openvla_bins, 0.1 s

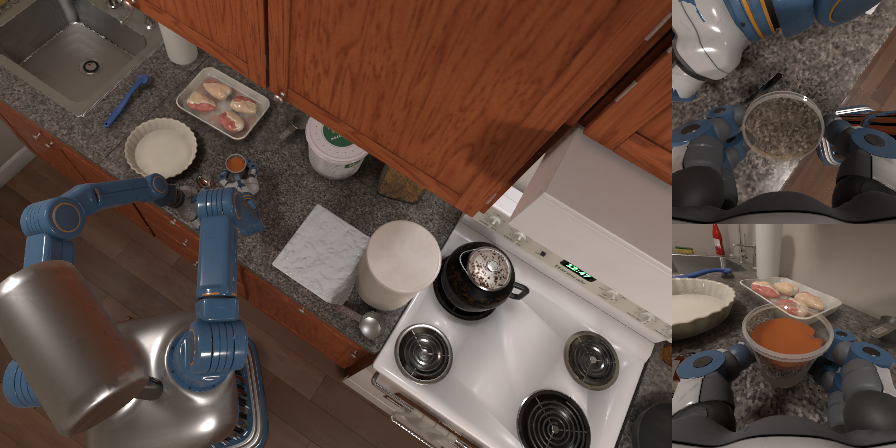R -327 -179 1617, -30 -82 50, 95 -26 15, 46, tips 0 -34 115, 15 36 117, -16 32 117. L -410 -40 1534, 48 27 83, 10 93 -36, 63, tips 0 44 115, 15 -42 117, -15 -42 117. Camera 1534, 11 -37 -92

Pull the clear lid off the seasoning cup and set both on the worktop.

131 122 135 127 130 133 68 128 128 128 128 128 128 128 128 128 128 131 138 128 132 127 108 128 128 128 128 128 128 128 128 128
